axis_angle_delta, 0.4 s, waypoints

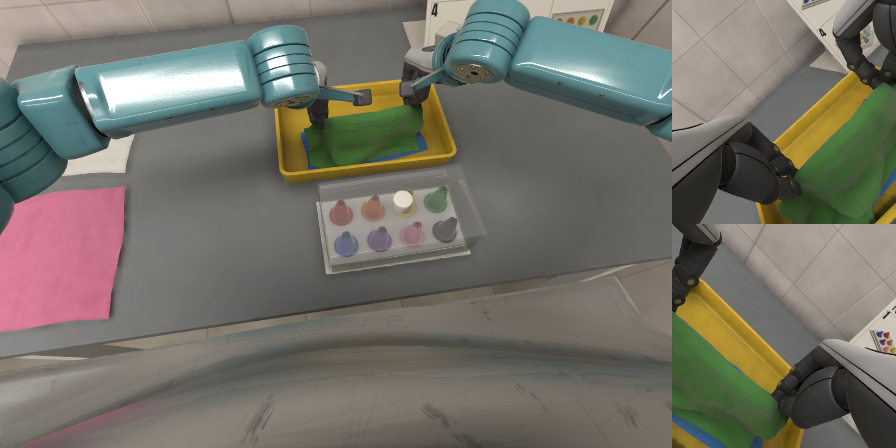R 528 -208 101, 0 0 -100, 100 4 0, 0, tips 9 51 120, 20 52 124, 4 63 124. L 520 -42 101, -1 -10 -100, -99 11 -1, 0, tips 14 -39 125, 21 -50 125, 1 -51 125. Base. Head -9 66. Camera 119 -9 544, 40 -6 -91, -15 -99 0

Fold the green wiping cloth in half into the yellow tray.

right position: 2.1 0.0 -1.8; rotation: 0.09 -0.99 -0.11 0.1; thumb: 0.9 1.9 -1.0; index: 0.0 -1.6 -0.8; middle: 0.1 -0.9 -0.3
left position: 2.2 0.0 -1.8; rotation: -0.57 -0.82 0.08 0.1; thumb: 0.6 -3.6 -1.8; index: -0.4 2.3 -1.2; middle: 0.3 1.1 -0.6
base: 0.0 0.0 0.0
head: -0.1 0.0
